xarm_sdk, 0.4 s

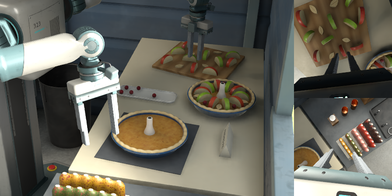R 577 -394 220, 15 -8 -99, -50 -87 0, 80. L 536 465 84, 0 0 -100, 98 -22 0, 34. Base. Camera 1140 -1304 958, -37 78 -51, 90 43 1
right.set_servo_cartesian([577.4, -393.8, 219.5, -179.8, -9.6, -29.8])
right.set_gripper_position(533)
left.set_servo_cartesian([535.7, 464.7, 83.7, -180.0, 0.0, 77.3])
left.set_gripper_position(229)
base.move(0.0, 0.0, 0.0)

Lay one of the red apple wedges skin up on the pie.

right.set_servo_cartesian([576.5, -452.6, 219.3, -180.1, -9.8, -29.9])
left.set_servo_cartesian([535.8, 465.0, 68.4, -179.7, 0.0, 94.2])
base.move(0.0, -0.1, 0.0)
